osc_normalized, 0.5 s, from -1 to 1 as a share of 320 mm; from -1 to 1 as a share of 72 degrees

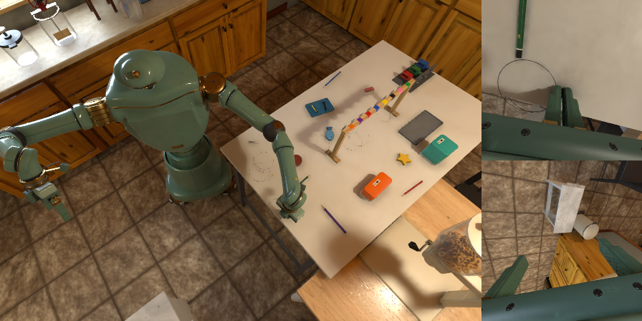R 511 -362 310, 48 -1 -87, 61 73 33, 110. L 623 427 13, 1 -1 -100, 88 48 0, 5. Base. Camera 923 227 1153, -47 5 -88, 22 97 -6

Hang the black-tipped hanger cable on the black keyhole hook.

[0.000, 0.000, 0.000, 0.000, 0.000, 0.000, -1.00, -0.002, 0.097, 0.018, 0.000, 0.000, 0.000, 0.90, 0.000, 0.000, 0.000]
